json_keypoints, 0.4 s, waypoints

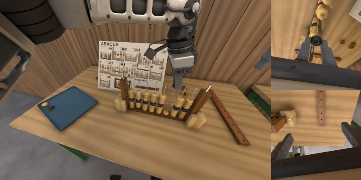R 370 -409 287, 0 0 -100, 0 -100 0, 110. L 391 -146 200, -4 -23 -97, 99 -14 0, 24. Base. Head 1 41. Camera 124 2 400, 76 1 -66, 2 -100 0
{"right": {"points": [370.1, -409.5, 407.0, 370.2, -344.5, 287.0, 370.1, -474.5, 287.0]}, "left": {"points": [395.6, -118.0, 316.6, 412.9, -149.3, 200.0, 369.3, -142.9, 200.1]}, "base": [0.0, 0.0, 0.000], "head": [0.020, 0.715]}

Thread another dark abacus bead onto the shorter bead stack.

{"right": {"points": [369.9, -409.8, 406.9, 369.9, -344.7, 287.0, 369.9, -474.7, 286.9]}, "left": {"points": [395.7, -118.3, 299.8, 408.3, -148.9, 183.2, 374.4, -143.9, 183.2]}, "base": [-0.1, 0.0, 0.000]}
